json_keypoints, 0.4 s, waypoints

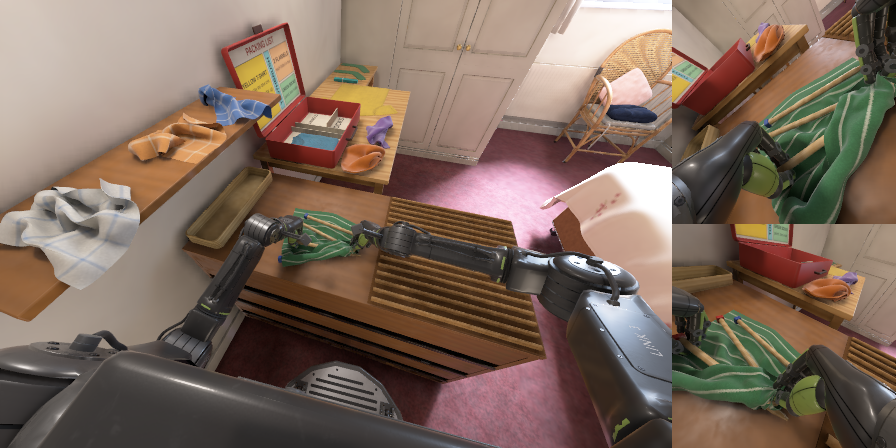R 512 43 720, -7 40 -91, 98 19 1, 0, tips 15 38 125, 22 51 126, 3 47 126, -12 47 122, -28 49 109. L 496 231 707, 4 -1 -100, -100 9 -4, 1, tips 15 -34 124, 20 -47 124, 4 -53 123, -13 -49 122, -27 -50 110. Base. Head 12 50. Camera 98 17 1315, 63 13 -77, 21 -98 0
{"right": {"points": [520.6, -5.2, 829.6, 502.2, 41.3, 720.1, 521.9, 45.1, 720.2], "thumb": [15.2, 37.5, 125.1], "index": [22.1, 50.7, 125.7], "middle": [3.4, 47.4, 126.0], "ring": [-12.5, 46.9, 121.9], "little": [-28.0, 48.5, 109.3]}, "left": {"points": [491.6, 232.2, 826.4, 485.8, 232.0, 706.1, 507.0, 230.1, 707.0], "thumb": [15.0, -33.9, 123.9], "index": [20.2, -47.2, 124.5], "middle": [4.1, -53.1, 123.1], "ring": [-12.9, -48.6, 122.0], "little": [-27.2, -50.0, 109.7]}, "base": [0.0, 0.0, 0.000], "head": [0.208, 0.872]}

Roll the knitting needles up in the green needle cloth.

{"right": {"points": [520.0, -5.6, 829.5, 502.3, 41.3, 720.0, 521.9, 44.8, 720.1], "thumb": [15.9, 44.9, 123.0], "index": [21.1, 45.0, 123.7], "middle": [4.0, 44.6, 124.7], "ring": [-12.5, 46.8, 121.9], "little": [-27.9, 48.5, 109.3]}, "left": {"points": [491.6, 232.6, 826.3, 486.2, 232.0, 706.0, 506.5, 230.3, 706.8], "thumb": [16.4, -49.9, 118.9], "index": [20.0, -41.3, 121.9], "middle": [4.1, -53.5, 123.5], "ring": [-12.8, -48.8, 121.8], "little": [-27.1, -50.0, 109.7]}, "base": [-0.2, 0.0, 0.000], "head": [0.206, 0.872]}
